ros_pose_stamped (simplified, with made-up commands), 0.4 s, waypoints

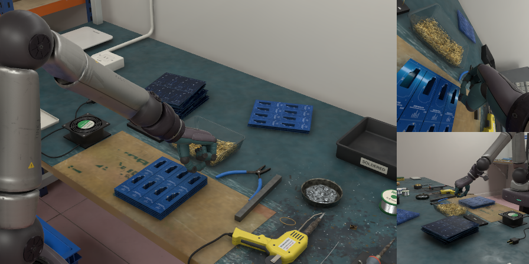R 543 -23 39, 1 -31 -95, 99 -10 4, 0, tips 17 40 107, 19 51 109, 6 45 63, -10 42 56, -22 42 51. Base. Camera -263 -746 821, 63 57 -53, 67 -74 -1
pose: {position: {x: 0.5427, y: -0.0232, z: 0.0391}, orientation: {x: 0.736, y: 0.659, z: -0.103, w: 0.120}}
gripper: {position: 0.0000}
thumb: {thumb_x: 0.0170, thumb_y: 0.0405, thumb_z: 0.1066}
index: {index_x: 0.0194, index_y: 0.0512, index_z: 0.1085}
middle: {middle_x: 0.0061, middle_y: 0.0451, middle_z: 0.0626}
ring: {ring_x: -0.0097, ring_y: 0.0420, ring_z: 0.0562}
little: {little_x: -0.0217, little_y: 0.0418, little_z: 0.0509}
base: {forward: 0.0000, left: 0.0000, turn_left: 0.000}

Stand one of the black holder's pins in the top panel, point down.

pose: {position: {x: 0.5427, y: -0.0229, z: 0.0364}, orientation: {x: 0.736, y: 0.658, z: -0.103, w: 0.120}}
thumb: {thumb_x: 0.0219, thumb_y: 0.0624, thumb_z: 0.0904}
index: {index_x: 0.0240, index_y: 0.0302, index_z: 0.0902}
middle: {middle_x: 0.0061, middle_y: 0.0443, middle_z: 0.0631}
ring: {ring_x: -0.0099, ring_y: 0.0415, ring_z: 0.0568}
little: {little_x: -0.0214, little_y: 0.0418, little_z: 0.0507}
base: {forward: -0.0002, left: 0.0000, turn_left: 0.000}
